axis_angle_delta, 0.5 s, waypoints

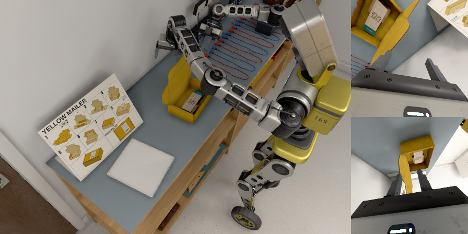R 567 -138 214, -1 66 -75, -100 -2 0, 40. L 636 107 310, 26 1 -97, 82 52 23, 90. Base. Camera 70 925 1184, 32 -50 -80, -85 -53 0

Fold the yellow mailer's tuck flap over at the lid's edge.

right position: 0.0 0.0 0.0
left position: -0.2 0.0 -1.8; rotation: -0.44 0.52 -0.74 0.7
base: 0.0 0.0 0.0
